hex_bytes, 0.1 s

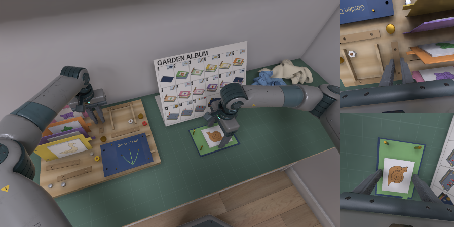R 209 703 380, 0 100 0, -31 0 95, 99. L -310 689 444, 0 100 0, -95 0 -32, 19. Base. Camera 1522, 1 82 57, 100 -1 0

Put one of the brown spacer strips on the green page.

7287E979E8008008003078B072C7D5800800800FFF800800800
